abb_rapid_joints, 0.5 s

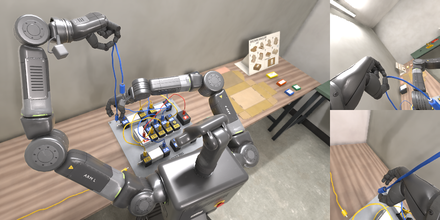R joints 120 -1 -94 82 97 -55 55, 422 215 1116, -14 18 -97, 78 62 0, 34, tips 15 22 124, 24 71 125, 7 71 125, -9 41 66, -21 39 60. L joints -34 136 91 57 161 -80 -31, 390 185 1515, 15 -64 -76, -18 74 -65, 0, tips 17 -38 107, 19 -52 108, 7 -45 63, -10 -43 56, -22 -42 51. Torso joints 275. Base. Camera -171 291 1863, 56 -32 -76, -39 -92 10
T_ROB_R: MoveAbsJ [120.0,-1.3,-94.4,82.5,96.6,-54.9,55.0], vmax, fine, tool0;
T_ROB_R: g_MoveTo 34.5;
T_ROB_R: Set_thumb [14.9,21.8,124.0];
T_ROB_R: Set_index [23.7,71.1,125.3];
T_ROB_R: Set_middle [6.5,71.4,125.4];
T_ROB_R: Set_ring [-9.5,40.6,65.7];
T_ROB_R: Set_little [-21.3,39.0,60.0];
T_ROB_L: MoveAbsJ [-33.9,136.5,90.9,56.5,160.9,-79.8,-30.9], vmax, fine, tool0;
T_ROB_L: g_MoveTo 0.0;
T_ROB_L: Set_thumb [17.0,-38.2,106.6];
T_ROB_L: Set_index [19.0,-52.3,108.1];
T_ROB_L: Set_middle [6.6,-44.9,62.6];
T_ROB_L: Set_ring [-10.4,-42.5,56.0];
T_ROB_L: Set_little [-21.8,-41.6,51.2];
Set_torso [275.3];
Set_base [0.0,0.0,0.0];

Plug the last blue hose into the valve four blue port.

T_ROB_R: MoveAbsJ [120.5,-0.7,-94.0,83.5,96.8,-55.4,55.5], vmax, fine, tool0;
T_ROB_R: g_MoveTo 20.0;
T_ROB_R: Set_thumb [15.0,27.8,124.1];
T_ROB_R: Set_index [23.7,61.5,125.4];
T_ROB_R: Set_middle [6.5,61.8,125.4];
T_ROB_R: Set_little [-21.1,39.0,60.1];
T_ROB_L: MoveAbsJ [-33.9,136.5,90.9,56.4,160.9,-79.8,-30.9], vmax, fine, tool0;
T_ROB_L: g_MoveTo 0.4;
T_ROB_L: Set_thumb [18.2,-46.7,101.7];
T_ROB_L: Set_index [20.4,-44.3,103.2];
T_ROB_L: Set_middle [6.6,-44.1,63.2];
T_ROB_L: Set_ring [-10.6,-42.2,56.1];
T_ROB_L: Set_little [-21.1,-40.8,51.8];
Set_base [0.1,-0.1,0.0];
